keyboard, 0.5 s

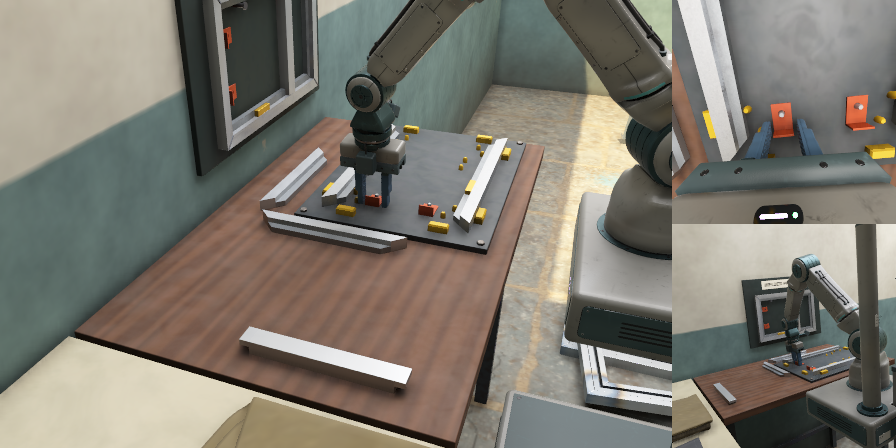R 67 561 1081, 5 99 10, 92 -1 -39, 36. Camera 588, 0 50 87, 100 1 0

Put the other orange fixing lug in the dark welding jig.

> a1 r14 w1 x3
